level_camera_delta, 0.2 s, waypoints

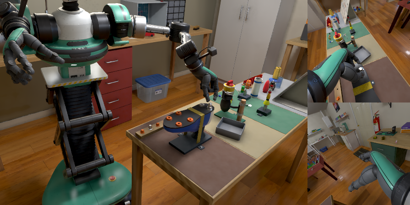R -254 205 557, 81 54 -25, -26 -6 -96, 96, tips 15 -12 123, 21 106 124, 4 106 125, -13 107 122, -28 104 102. L 254 418 860, 16 90 -41, -76 -16 -64, 16, tips 15 -25 124, 15 -69 125, 6 -43 74, -10 -40 66, -22 -39 60. Base. Camera 614, 2 46 89, 100 -5 0

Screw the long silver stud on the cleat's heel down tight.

R500500500500500500500 L501498499511470512499t500499500i500500500m500500500r500500500l501500500 B500500500
